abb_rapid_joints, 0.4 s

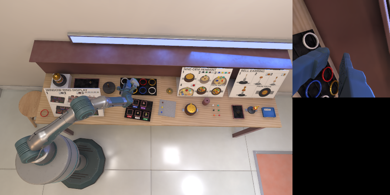R joints 51 62 80 95 46 -7, 648 -475 209, 85 8 -52, 47 -57 68, 24. Torso joints 312. Base. Camera -13 -637 1630, 36 0 -93, 11 -99 4
MoveAbsJ [50.7,62.1,80.1,94.8,45.6,-7.0], vmax, fine, tool0;
g_MoveTo 23.6;
Set_torso [311.7];
Set_base [0.0,0.0,0.0];

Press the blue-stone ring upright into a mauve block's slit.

MoveAbsJ [44.9,58.1,79.5,75.7,43.4,-10.2], vmax, fine, tool0;
Set_base [0.0,-0.1,0.0];
